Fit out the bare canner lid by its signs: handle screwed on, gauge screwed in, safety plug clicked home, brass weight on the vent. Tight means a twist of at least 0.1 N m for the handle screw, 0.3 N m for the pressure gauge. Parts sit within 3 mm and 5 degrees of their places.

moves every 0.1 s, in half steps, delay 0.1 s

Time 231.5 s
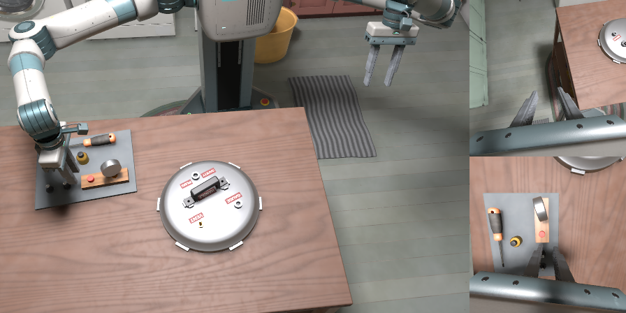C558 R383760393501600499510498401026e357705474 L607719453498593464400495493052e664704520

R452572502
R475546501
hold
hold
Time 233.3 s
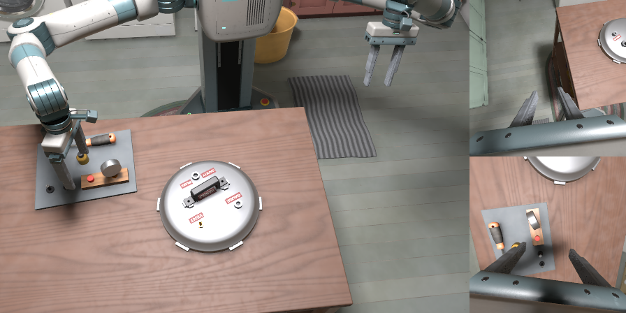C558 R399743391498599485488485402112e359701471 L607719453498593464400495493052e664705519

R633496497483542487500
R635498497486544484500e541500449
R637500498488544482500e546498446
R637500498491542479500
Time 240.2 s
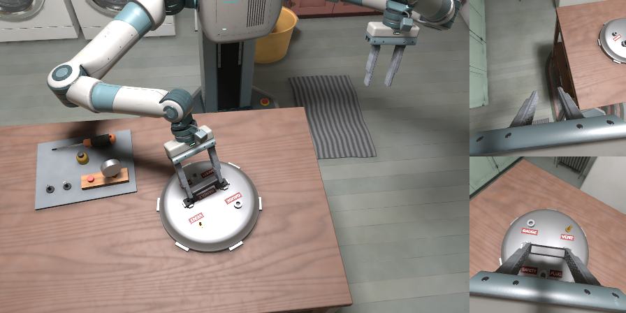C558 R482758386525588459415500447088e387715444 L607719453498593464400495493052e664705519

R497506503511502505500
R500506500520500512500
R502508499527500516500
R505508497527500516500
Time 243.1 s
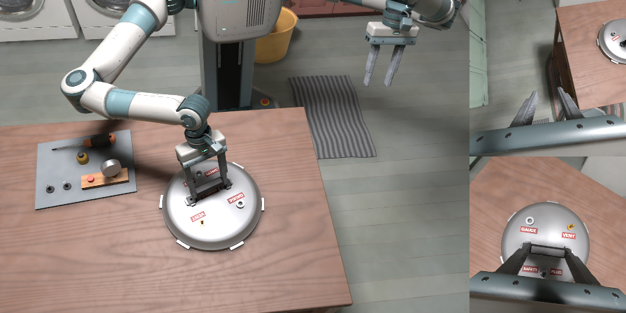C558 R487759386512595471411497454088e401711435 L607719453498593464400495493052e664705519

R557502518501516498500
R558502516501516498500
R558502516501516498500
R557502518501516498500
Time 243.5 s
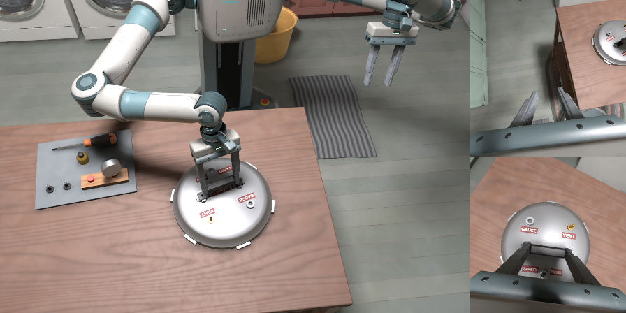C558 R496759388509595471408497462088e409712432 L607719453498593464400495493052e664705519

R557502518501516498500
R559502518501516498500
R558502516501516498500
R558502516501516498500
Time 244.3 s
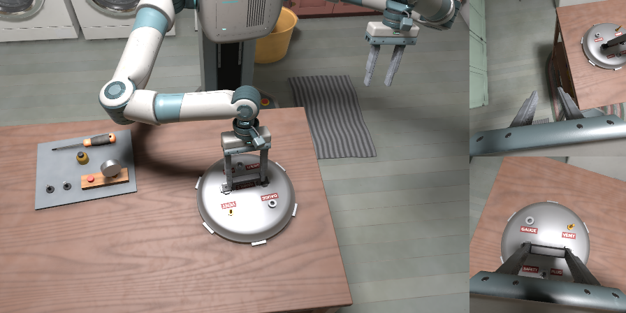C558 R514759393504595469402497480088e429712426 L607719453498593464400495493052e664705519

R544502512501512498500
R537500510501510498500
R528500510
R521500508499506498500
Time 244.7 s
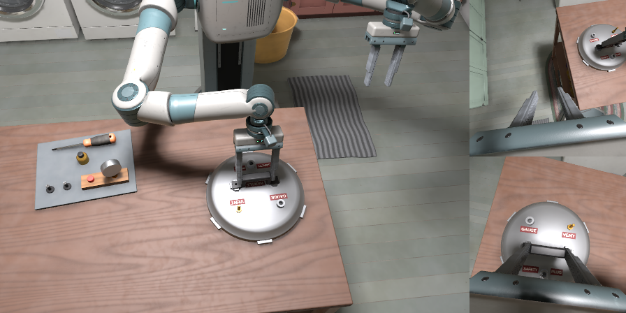C558 R520759394502595469401497486087e436712425 L607719453498593464400495493052e664705519

R513500506
hold
hold
hold
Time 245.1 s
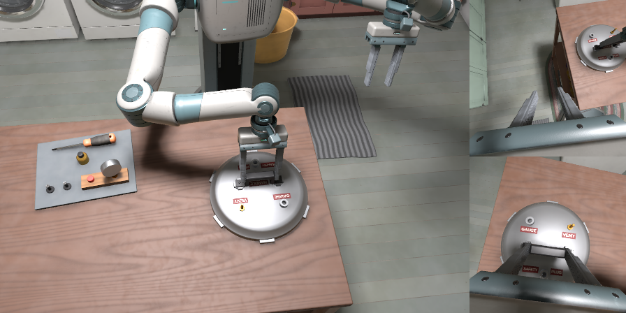C558 R522759395501595469401497488087e438712425 L607719453497593464400495493052e664705519

hold
R500502500
R500504500501500498500
hold
R499506502
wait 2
R499506502501500496517
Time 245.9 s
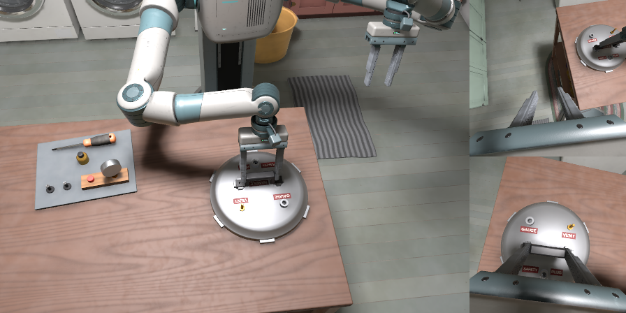C558 R522759395501595469401497488087e438712425 L607719453497593464400495493052e664705519

hold
hold
hold
hold
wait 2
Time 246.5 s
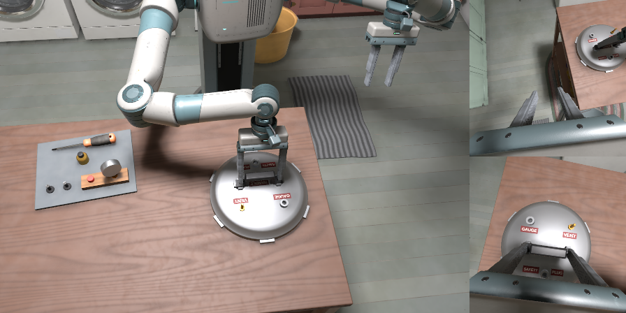C558 R522760395502595469401498488104e438712425 L607719453497593464400495493052e664705519

hold
hold
R498476501
R494450500499498502500
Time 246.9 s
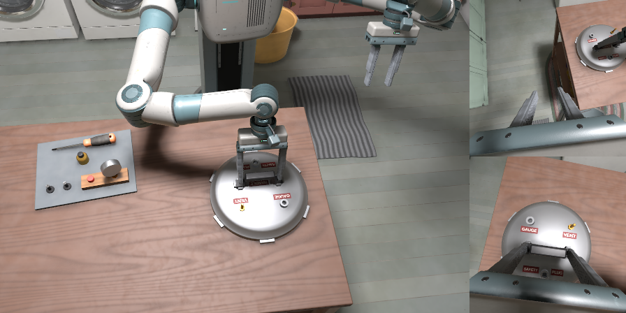C558 R522759395503595469401499488104e437712425 L607719453497593464400495493052e664705519

R473420499499492504500e482428497
R446412500498484506500e453414504
R409430500498474508500e416426512
R380458501499466512460
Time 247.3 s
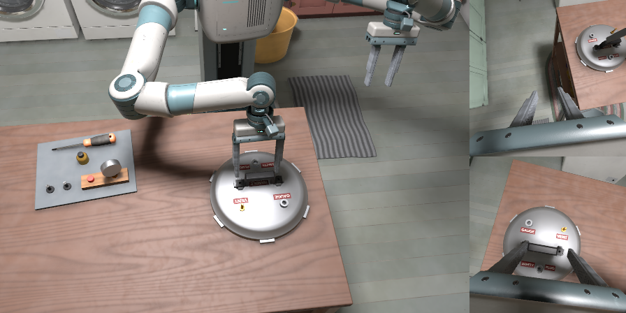C558 R515746394502595468402496480104e431700426 L607719453497593464400494493052e664705519

R364484498500460515460
R357492499500458515460
R357496499500456515461
R355496500502456515500
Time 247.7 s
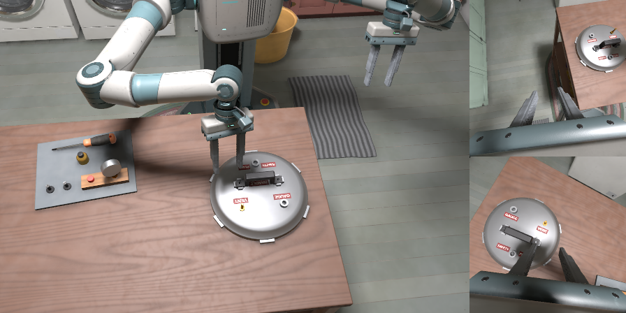C558 R492744394502595468410488458028e409698431 L607719453497593464400495493052e664705519

R355498500504456516500
R355500500504456516500
R357500501504456516500
R357500501507456514500e399498568
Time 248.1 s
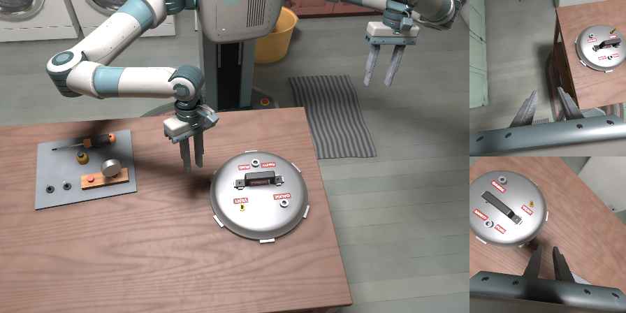C558 R468743394502596471425482436026e389699442 L607719453497593464400495493052e664705519

R357500501507456514500e406496570
R357502501508456515500e412498572
R357502501509456513500e421498572
R357502501511456513500
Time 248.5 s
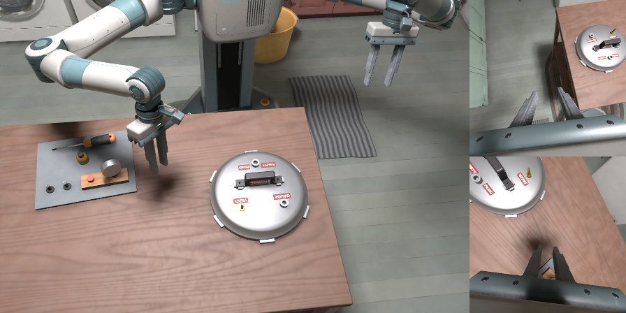C558 R445743394501597476446480418026e374699454 L607719453498593464400495493052e664705519

R356502503511456511500
R358504503511454511500
R358506503514454510500
R358506503514454508500
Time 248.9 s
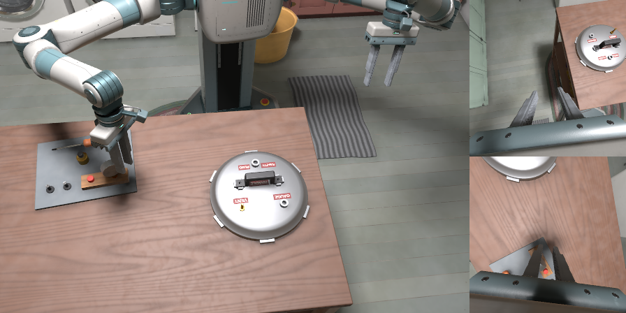C558 R421744394501598483470484406026e363700465 L607719453498593464400495493052e664705519

R358508503516454509500
R360512506517456507500
R362526504517458507500
R370544504515460504500e486504521
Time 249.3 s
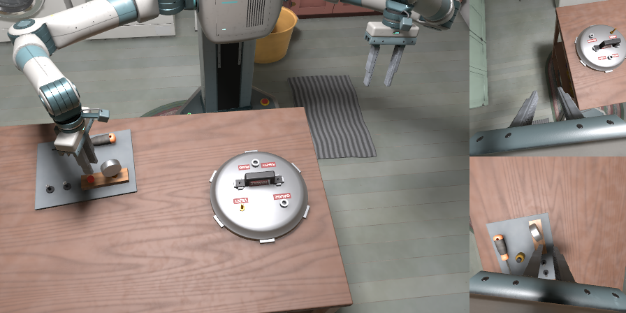C558 R397746394501600493495493400026e358701472 L607719453498593464400495493052e664705519

R385570504514466504500e487510519
R404588503510474503500e489514518
R429590504
R454578502501492502500
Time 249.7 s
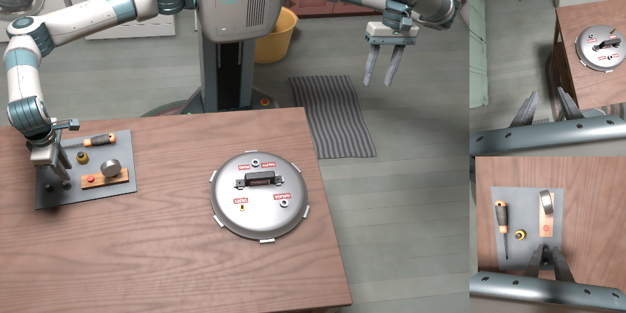C558 R380758394501600500512500401026e356703476 L607719453498593464400495493052e664705519

R477550502
hold
hold
R501502502
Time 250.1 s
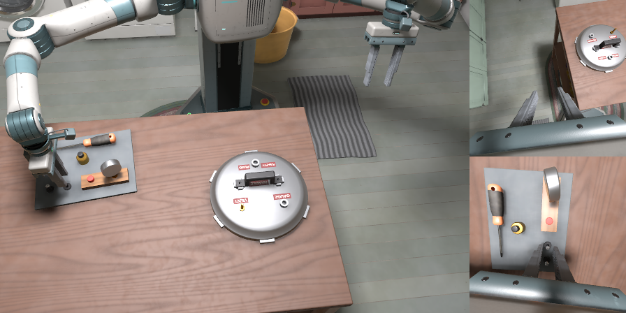C558 R377765394500600500513500401026e355704477 L607719453498593464400495493052e664705519

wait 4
R504498501
hold
hold
R501500502
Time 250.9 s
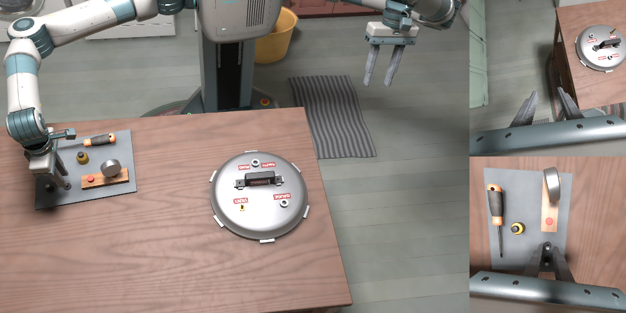C558 R377765394500600500513500401026e355704477 L607719453498593464400495493052e664705519

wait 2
R501514502
R501528502
R501534502
R499528502
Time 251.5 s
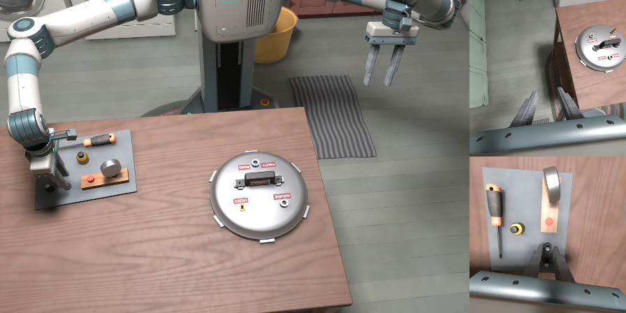C558 R377766394500600500513500401026e355705477 L607719453498593464400495493052e664705519

R499518502
hold
hold
hold
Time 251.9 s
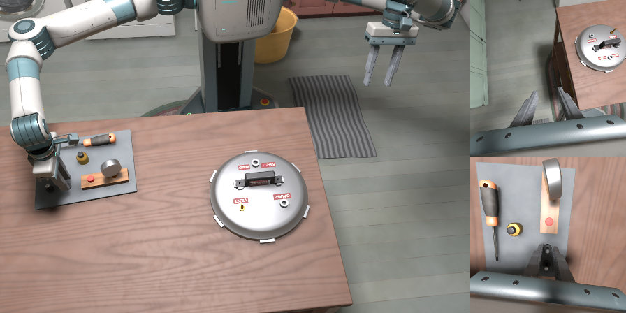C558 R377770394500600500513500401026e355705477 L607719453498593464400495493052e664705519

R501500502500500500474
hold
hold
hold
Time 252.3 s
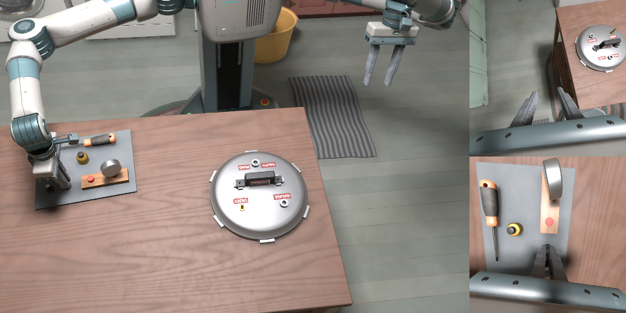C558 R377770394500600500513500401009e355706477 L607719453498593464400495493052e664705519

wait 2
R501476502
R504450501
R510414501
R522392502498500499500
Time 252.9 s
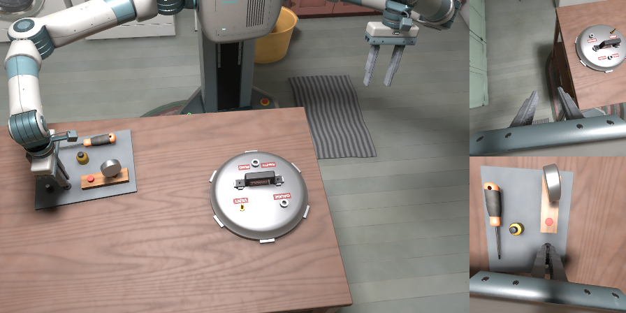C558 R377763394500600500513500401009e356704477 L607719453498593464400495493052e664705519

R545384502496500501500
R568390502492500500500
R595414501490500499500
R616440500488500499500e520478472
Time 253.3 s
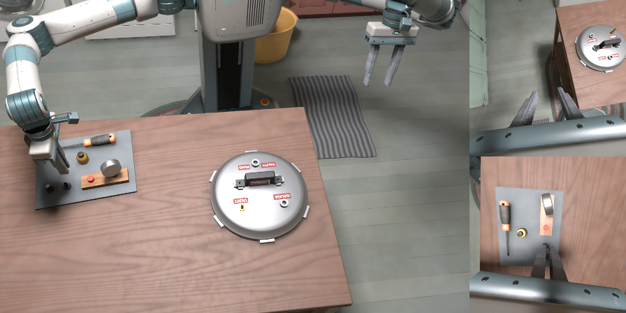C558 R387745394500600495513495401009e357700474 L607719453498593464400495493052e664705519

R630466502486500498500
R636482502486500498500
R638492502486500498500
R638496502488500499500
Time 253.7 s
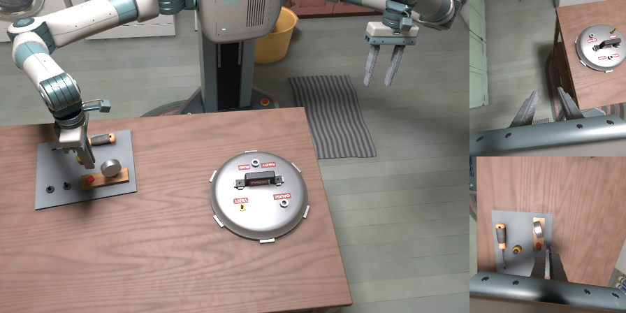C558 R409741394500599487513487402009e361698468 L607719453498593464400495493052e664705519

R638498502490500497500
R638498504492498498500
R640498505494498498500
R640498505494500498500e571490428
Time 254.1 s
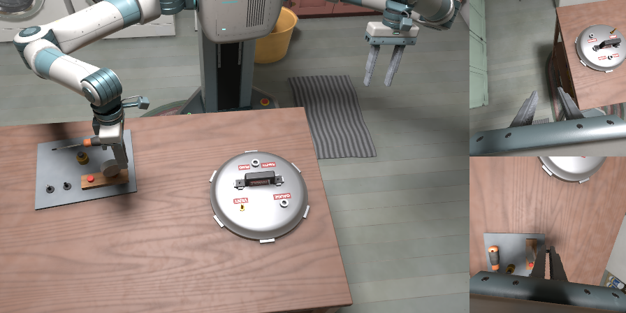C558 R432740394500598482513482402009e369698458 L607719453498593464400495493052e664705519

R640500505e580486426
R637500506e583484429
R637500506
R637500506
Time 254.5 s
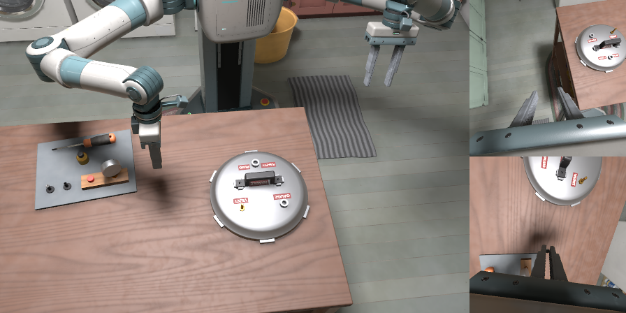C558 R455740394500598481513481403009e383696447 L607719453498593464400495493052e664705519

R637502506502498499500
R637502506504500499500
R637504508506500500500
R637504508506500500500
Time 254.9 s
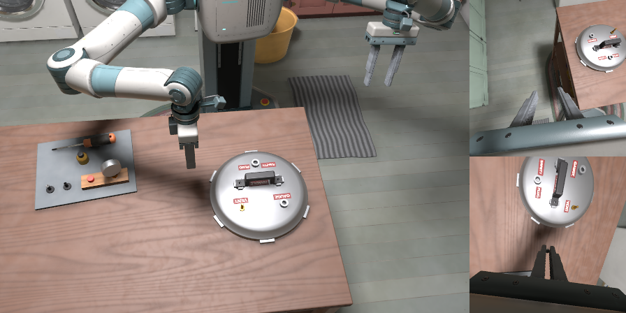C558 R479740395501599483513483402009e401695435 L607719453498593464400495493052e664705519

R637504508508500500500
R637504508508500500500
R636504510511500499500
R636506510511500499500
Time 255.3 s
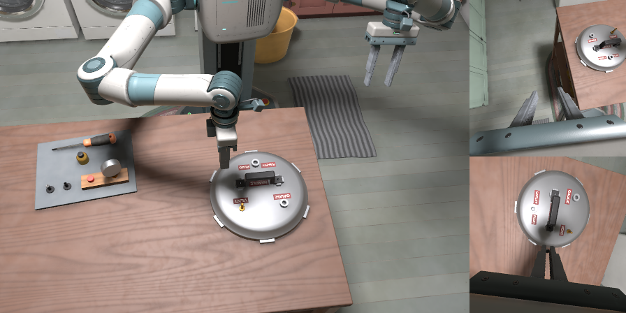C558 R502741396500599489513489401009e422694428 L607719453498593464400495493052e664705519

R636508510513498499500
R634514509513498499500
R628532510513500499500
R616550508511500499500
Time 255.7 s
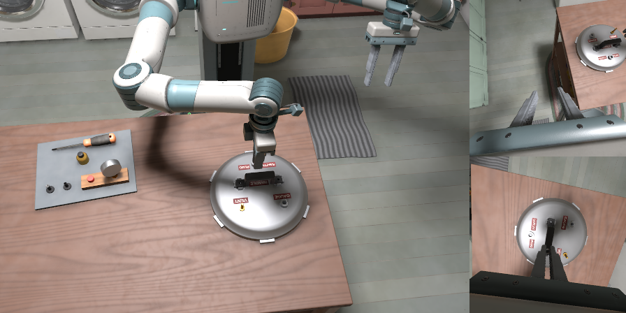C558 R524743397500600497513497401009e445694425 L607719453498593464400495493052e664705519

R587560507
R559558504
R531540502
hold
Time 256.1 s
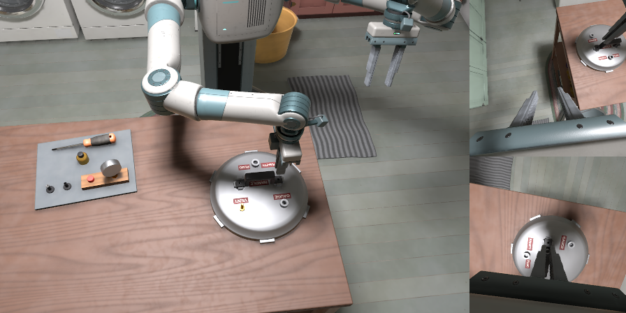C558 R536751397500600500513500401009e456698425 L607719453498593464400495493052e664705519

R501508502
hold
hold
hold
hold
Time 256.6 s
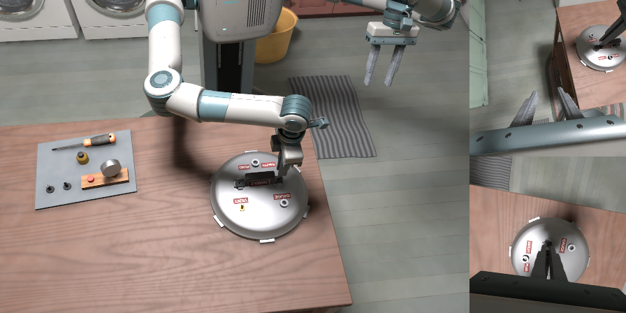C558 R537753397500600500513500401009e457699425 L607719453497593464400495493052e664705519

hold
R496502501
R494502500
hold
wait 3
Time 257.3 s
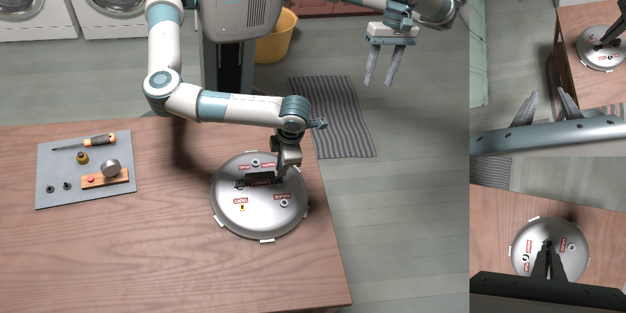C558 R537753397500600500513500401009e457699425 L607719453497593464400495493052e664705519

R498514501
R499530502
R498542501
R498546501
R498540501
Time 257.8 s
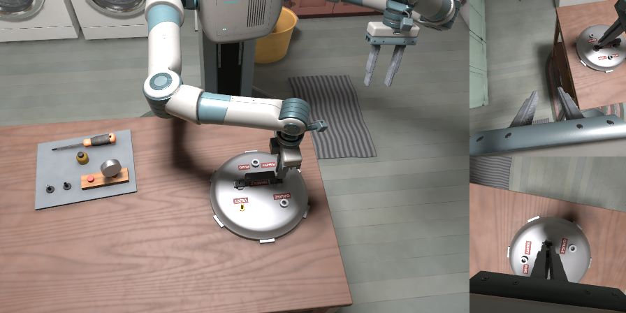C558 R537757397500600500513500401009e457703425 L607719453497593464400495493052e664705519

R498532501
R498522501
R497516503
R499512504
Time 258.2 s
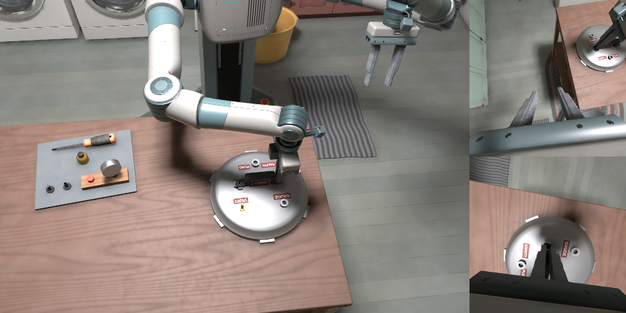C558 R537763397500600500513500401009e456705425 L607719453497593464400495493052e664705519

hold
hold
R499504502500500500517
hold
